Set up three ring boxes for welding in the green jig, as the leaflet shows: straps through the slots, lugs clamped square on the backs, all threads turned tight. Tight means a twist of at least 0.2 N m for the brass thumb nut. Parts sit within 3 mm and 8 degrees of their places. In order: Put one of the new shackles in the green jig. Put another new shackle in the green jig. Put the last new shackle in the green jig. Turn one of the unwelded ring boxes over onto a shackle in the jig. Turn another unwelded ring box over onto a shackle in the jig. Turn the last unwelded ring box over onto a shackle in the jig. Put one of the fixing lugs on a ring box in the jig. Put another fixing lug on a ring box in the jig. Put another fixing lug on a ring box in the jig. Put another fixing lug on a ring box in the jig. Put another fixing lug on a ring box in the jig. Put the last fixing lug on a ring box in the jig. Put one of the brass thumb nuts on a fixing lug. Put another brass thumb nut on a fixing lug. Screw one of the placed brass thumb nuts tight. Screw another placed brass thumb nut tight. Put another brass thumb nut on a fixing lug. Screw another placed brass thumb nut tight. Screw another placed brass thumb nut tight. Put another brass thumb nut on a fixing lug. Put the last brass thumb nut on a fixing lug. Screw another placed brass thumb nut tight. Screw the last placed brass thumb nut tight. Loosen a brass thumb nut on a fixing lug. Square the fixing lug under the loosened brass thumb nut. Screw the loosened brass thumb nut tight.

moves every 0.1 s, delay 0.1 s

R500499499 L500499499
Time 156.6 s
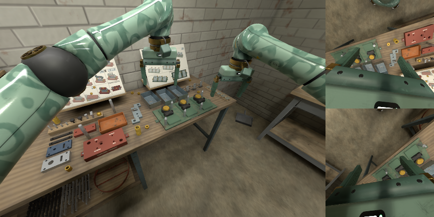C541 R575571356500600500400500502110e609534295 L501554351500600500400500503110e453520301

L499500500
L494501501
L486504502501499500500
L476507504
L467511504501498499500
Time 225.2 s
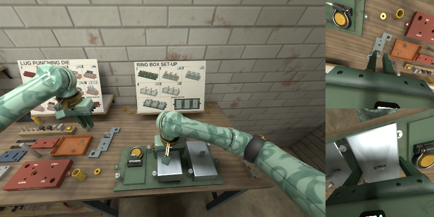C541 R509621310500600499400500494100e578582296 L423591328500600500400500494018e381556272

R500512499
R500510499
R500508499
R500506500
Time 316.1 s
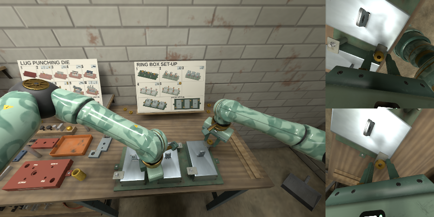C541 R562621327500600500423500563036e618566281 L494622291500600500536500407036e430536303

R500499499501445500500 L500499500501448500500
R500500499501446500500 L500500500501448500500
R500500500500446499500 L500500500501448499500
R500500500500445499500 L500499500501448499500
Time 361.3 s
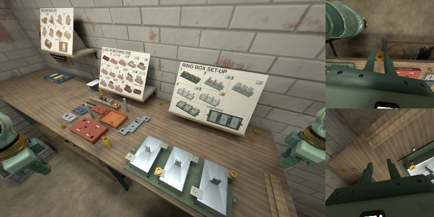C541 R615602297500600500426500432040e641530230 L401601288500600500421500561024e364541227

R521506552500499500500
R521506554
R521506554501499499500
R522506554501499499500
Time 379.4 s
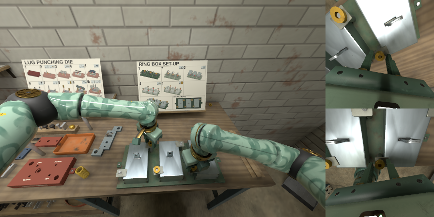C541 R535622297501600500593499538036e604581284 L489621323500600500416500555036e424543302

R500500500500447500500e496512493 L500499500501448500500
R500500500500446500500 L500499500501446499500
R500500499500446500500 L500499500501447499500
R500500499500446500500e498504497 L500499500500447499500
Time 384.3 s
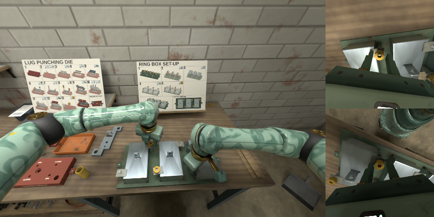C541 R535622297500600500428500431036e606568290 L489621324500600500598500478036e421559299

R500500500500444500500e498509497 L500499500501445500500
R500500499500445500500 L499499500500445500500
R500499500501445500500 L500499499500445500500
R500499500501445500500e498508496 L500499500500445500500
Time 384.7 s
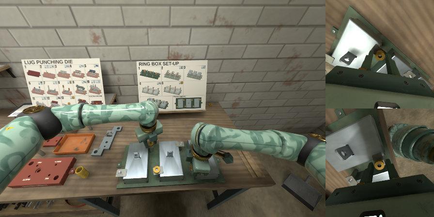C541 R535622297500600499502499400036e606571289 L489621324500600500582500558036e421554300

R500500499500444500500 L500500500500444500500
R500500500500444500500 L500499500501444500500
R500500500500445500500e498509496 L500499500501445500500
R500499500501445500500 L499499500500445500500
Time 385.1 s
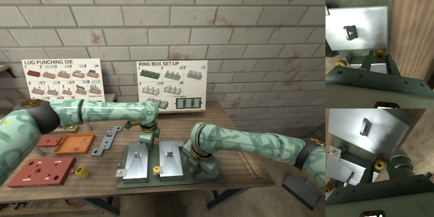C541 R535622298500600500576499435036e606574287 L489621324500600501512499599036e422550301

R500500499501445500500 L499499500500444499500
R500500499500444500500e497510495 L500499500500444499500
R500500499500444500500 L500499500500445500500
R500500500500445500500 L500500500500445500500
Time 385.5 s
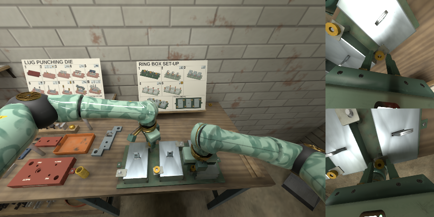C541 R535622297501600500599499513036e605578285 L489621324500600500435500576036e423545301

R500499500500445500500e496510494 L500499500501444500500
R499499500500445500500 L500499499501445500500
R500500499501444500500 L500499499500445499500
R500500499500445500500e496512493 L500499500500445499500
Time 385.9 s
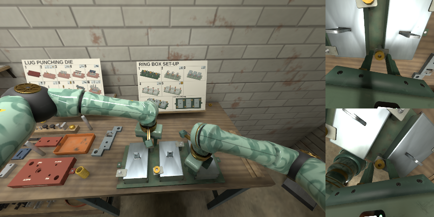C541 R535622298501600500557500582036e603582283 L489621324500600500400500503036e425539302

R500500500500445500500 L500499500500444499500
R500500500500449500464 L500499500501448499464
R500500499500467500500 L500499500501467500500
R500500499500490500500 L500499500500491500500
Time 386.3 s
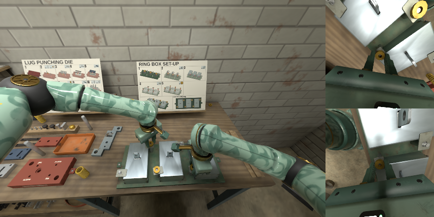C541 R535622298501600500484500599026e602587280 L489621324500600500427500432026e427534302

R500500499500521500500 L500500500500521500500
R500500499500545500500e503493505 L500500500500544500500
R500500499500554500500 L500500499499554501500
R500500499500556500500 L500500499499556501500
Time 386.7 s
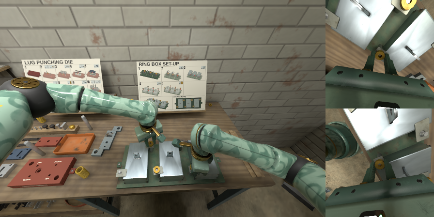C541 R535622297501600500522500597026e602586281 L489621324501600500407501464026e426536302

R500500499500556500500e504490506 L500500499499556501500
R500500499500556500500 L500500499500556501500
R500500499500555500500 L500500498500556501500
R500500499500556500500e502491505 L499501498499556501500
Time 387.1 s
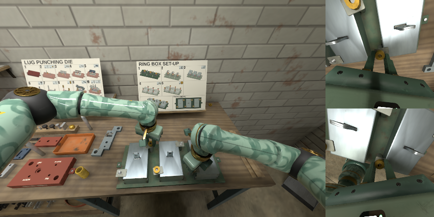C541 R535622297500600500588500548026e604581284 L489621324501600500411501546025e424541302

R500500499500555500500 L499501498499555501500
R500500499500555500500 L499501498500555501500
R500500499500556500500e502492504 L499501498500556501500
R500500499500556500500 L499501498500556501500
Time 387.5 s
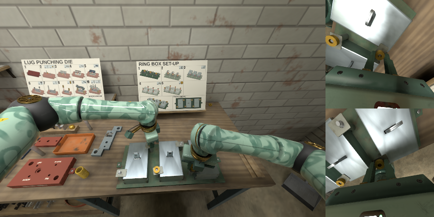C541 R535622297500600500595500468026e605576286 L489621324501600500475500597025e422547301

R500500499500555500500 L499501498500555501500
R500500499500556500500e501493503 L499501499500556501500
R501500499500556500500 L499501499500556501500
R501500499500556500500 L499501499500556501500
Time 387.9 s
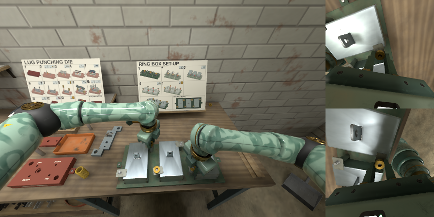C541 R535622297500600500539500408026e606573288 L489621324501600500555499584025e421552300

R501500499500556500500 L499501499500556501500
R501500499500556500500e501495502 L499501499499556501500
R501500499500555500500 L499501499499556501500
R501500499500555500500 L500501499499556501500
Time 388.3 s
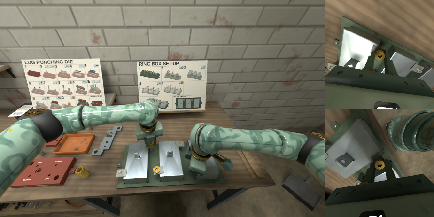C541 R535622298500600500458500409026e606570289 L489621324501600500599499515025e421556299

R501500499500556500500 L500502499500556500500
R500500499500555500500e500495503 L500502499500555500500
R500500498500555500500 L501502498499555501500
R500500498500556500500 L501502498499556500500
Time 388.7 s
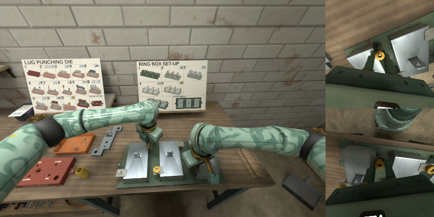C541 R535622298501600500405501470026e606567291 L489621324500600500578500437025e421561298

R500500498500556500500 L501502498499556500500
R500500498500552500500e500496501 L502502498500552500500
R500500498500532500500 L502502497499533499500
hold
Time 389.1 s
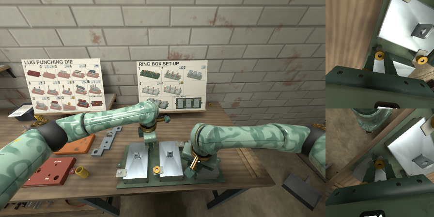C541 R535622298501600500411500546026e606564292 L488621324500600501512501401025e421565297

hold
R500500499499500500500 L502502497499500500500
hold
hold
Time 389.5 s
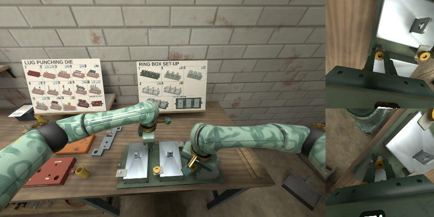C541 R535622298501600500413501550026e606564292 L488621324500600501507501400025e422565297

L500500499500500500500
hold
hold
hold
L500499499500500500500
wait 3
R500500498500500500510 L500500499500500500510
L501501499
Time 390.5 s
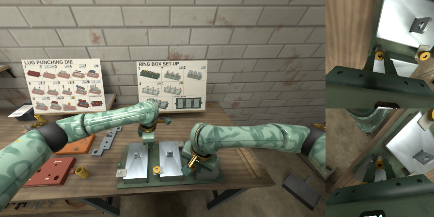C541 R535622298501600500413501549026e606564292 L488621324500600501506501400025e421565297

R500500499500497500500 L501501498499497500500
R500499500500478500500 L501501498500477499500
R500499500500457500500 L500500500501456500500
R500500500500447500500 L499499500500447500500
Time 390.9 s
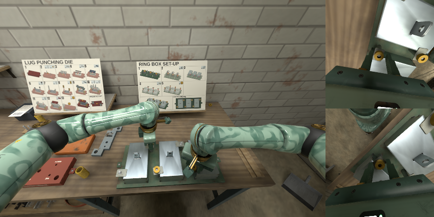C541 R535622297501600500407500537036e606564292 L489622324500600500521500402035e421565297

R500500500500445500500e500508497 L500499500500445500500
R500500500500444500500 L500499500501444500500
R500500499500445500500 L500499500501445500500
R500499499500444500500e499508496 L500499500501444500500
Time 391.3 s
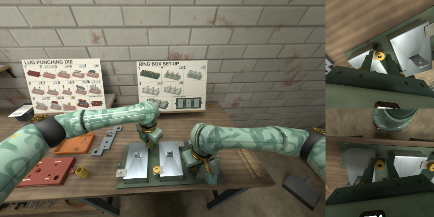C541 R535622297500600500409500458036e606567291 L489621324500600500585500448035e421561298

R500499499500445500500 L500500499500445500500
R500500500500445500500 L500499500500445500500
R500500500500445500500 L500500500500444500500
R500500500501445500500e498509496 L500499500501445500500
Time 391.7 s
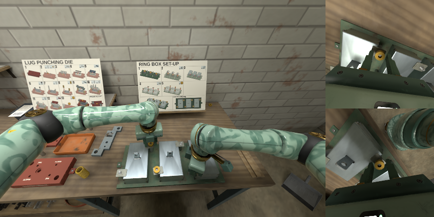C541 R535622297500600499471500404036e606570289 L489621324500600500596500529035e421556299

R500500499501444500500 L500499499501444500500
R500499499500444500500 L500499500500444500500
R500499500500444500500 L500500500500444500500
R500500500500445500500e498510495 L499500500500445500500
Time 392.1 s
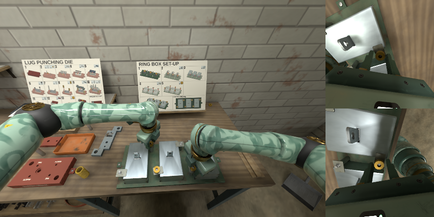C541 R535622297500600500552500415036e606573288 L489621324500600500542500591035e422552300

R500500500500445500500 L500499500501445500500
R500500500500444500500 L500499500501444500500
R500500500501444500500 L500499500500444499500
R500500499501444500500e498511494 L500499500500444499500
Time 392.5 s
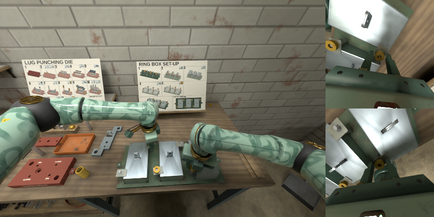C541 R535622298501600499598499480036e605577286 L489622324500600501462499592035e423547301

R499499499500445500500 L500499500500445500500
R500500499500445500500 L500499499500444500500
R500500500500445500500e497511493 L500499500501445499500
R500500500500444500500 L500499500501445500500
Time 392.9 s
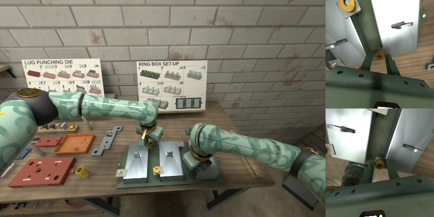C541 R535622297501600500580499560036e604580284 L489621324500600500406500533035e424542302

R500500499500444500500 L499499500500444500500
R500500500500445500500e496512494 L500499500500444499500
R500499500500448500464 L500499500501448499464
R500499499500467500500 L500499499500467500500
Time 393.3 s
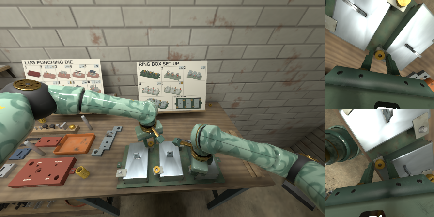C541 R535622298501600500510500600036e602585281 L489621324500600500412500452035e426536302

R500499499500491500500 L500499500500491500500
R500499499500520500500 L500499500500520500500
R500499499500544500500e503492504 L500499500500544500500
R500499499500555500500 L500499499500555500500
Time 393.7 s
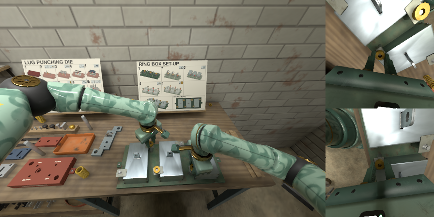C541 R535622298501600500492500600024e602586281 L489621324500600500421500438024e426535302

R500499499500556500500 L500500499500556500500
R500499499500556500500e503490506 L500500499499556501500
R500499499500556500500 L500500498499556501500
R500499499500556500500 L499500498500556501500
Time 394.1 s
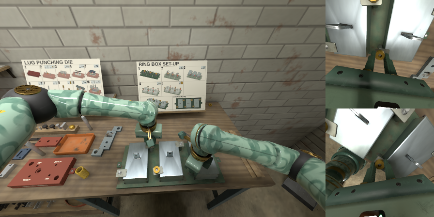C541 R535622297500600500568500573024e604582283 L489622324500600500401500516024e424541302

R500499499500556500500e502491505 L499500498500556501500
R500499499500555500500 L499500498499555501500
R500499499500556500500 L498500498499556501500
R500499499500556500500 L498500499500556501500
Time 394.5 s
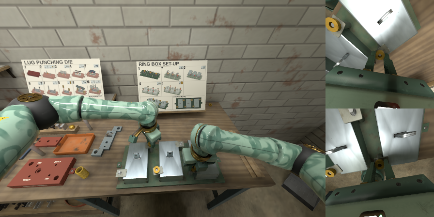C541 R535622297500600500600500498024e605578285 L489621324501600500446500584024e423546301

R500499499500555500500e501493504 L498500499500556501500
R500500499500555500500 L498500499500556501500
R500500499500555500500 L498501499500555501500
R500500499500556500500 L498501499500555501500
